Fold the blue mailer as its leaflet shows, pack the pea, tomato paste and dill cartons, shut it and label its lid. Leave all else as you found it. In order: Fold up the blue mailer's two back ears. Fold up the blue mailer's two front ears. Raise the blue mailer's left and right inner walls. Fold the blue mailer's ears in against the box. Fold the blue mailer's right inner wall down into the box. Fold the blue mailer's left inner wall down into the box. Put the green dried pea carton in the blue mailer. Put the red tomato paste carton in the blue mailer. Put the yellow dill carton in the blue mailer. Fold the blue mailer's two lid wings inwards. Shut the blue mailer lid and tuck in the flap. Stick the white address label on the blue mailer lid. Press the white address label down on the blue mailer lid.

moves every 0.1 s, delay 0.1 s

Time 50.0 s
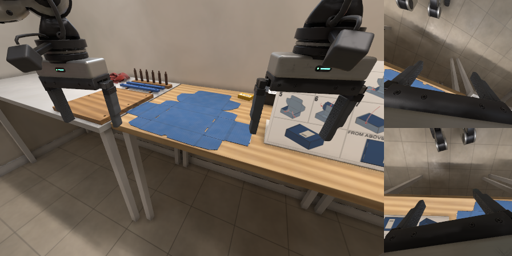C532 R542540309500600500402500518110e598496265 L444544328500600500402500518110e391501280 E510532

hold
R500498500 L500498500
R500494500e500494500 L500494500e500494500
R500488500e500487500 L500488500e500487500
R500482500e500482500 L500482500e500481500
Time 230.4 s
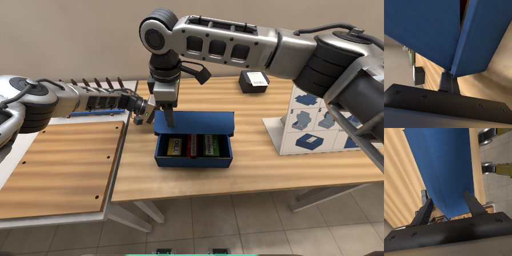C552 R485585329500600500497500400070e554535309 L485624358586550498450586502000e424553304 E500552

L507502500
hold
hold
hold
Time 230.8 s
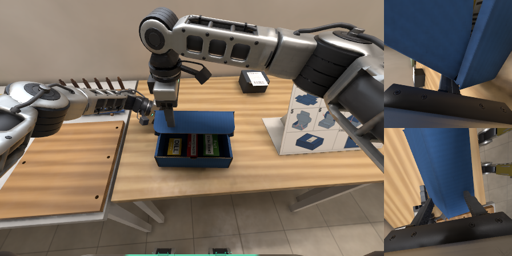C552 R485584329500600500497500400070e554535309 L487625358587550498450587502000e425553304 E500552

hold
R499508497502500500500 L498500494
R498516495504499500492 L497500490500499500500
R498520493507499500500 L497500493
R499520493509500500485 L499500497
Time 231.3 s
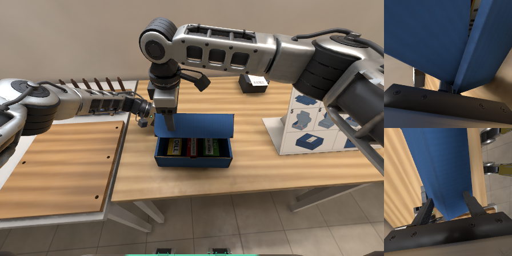C552 R485589327500600506498506400062e555537309 L486624356587550499450587501000e421551304 E500552

R500520494510500500500
R500520495511500500490
R500519497513500500500
R501518498514500500500
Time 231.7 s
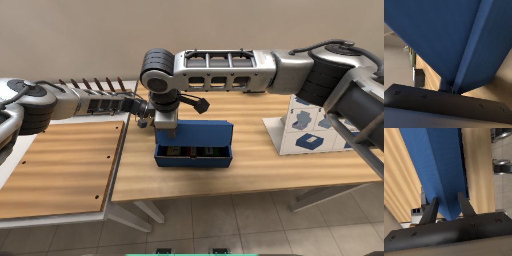C552 R484597324500598522498522403044e556540309 L486624356587550498450587502000e421551304 E500552

R501517498514501499500
R501516497515501499500
R501516496515500500500
R501517497515500500500
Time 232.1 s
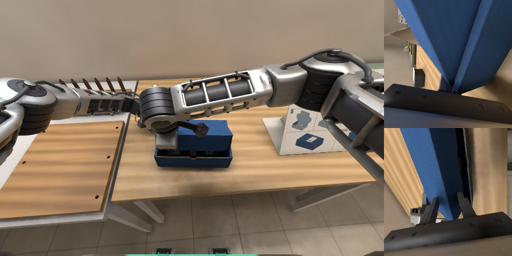C552 R484603321501591542498542409044e555542308 L486624356587550498450587502000e421551304 E500552

R501517497515500499500
R500517496513500499532
R500515490506500500500
R500513485498500500500e496506498 L498500500
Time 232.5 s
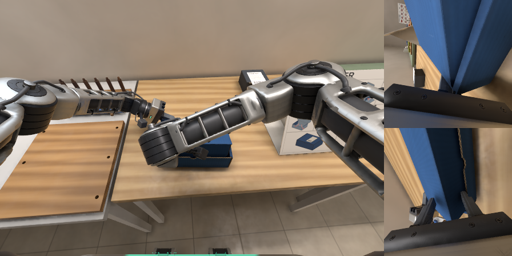C552 R484610318501583556499556417076e551547307 L486624355587550498450587501000e421551303 E500552

R500510486492500500500 L489496503
R500510490488500500500 L478493505
R500510494487500500500 L468489507
R500510495486500500500 L461485507500500500540
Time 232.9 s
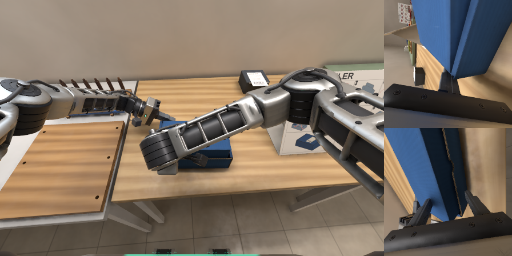C552 R484614314501590544498544410076e552549307 L477622357587550498450587501000e417550303 E500552

R500511496486500500500 L459482504500500501540
R500511497487500501500 L460480500499500502540
R500509498490500501500 L462477495500500504516e470478490
R500506499493500500500 L464475490500500507500
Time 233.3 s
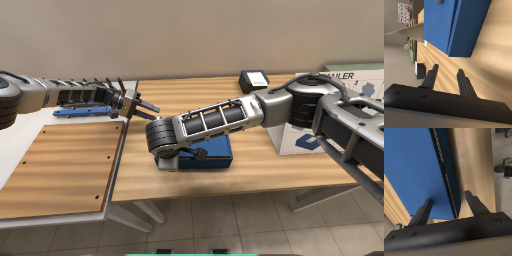C552 R484618313500596527498527404076e554551306 L460613357585553499447585501050e407542299 E500552

R500504499 L467473487500500508500
R500499500 L469473486500501508500
R500486500 L474477487500501506500e476479482
R500472500 L480482490500500505500
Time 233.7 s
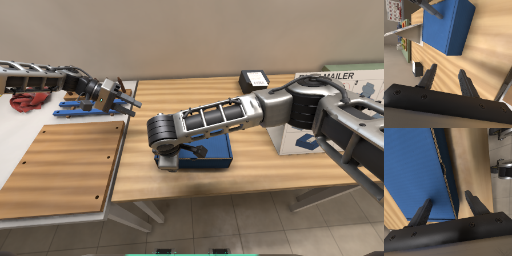C552 R484617312500597525498525403076e555550306 L446602352578562499438578502050e394529292 E500552

R500465500 L489491494
R500467501 L497497498
R500480501
R500493500 L500500501
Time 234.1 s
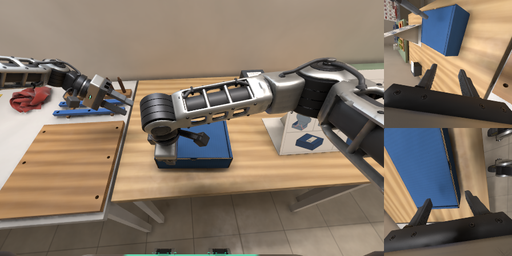C552 R484604313500597525498525403076e555544308 L443599350577564499436577501050e392527290 E500552

Re499495501
hold
hold
B500500501
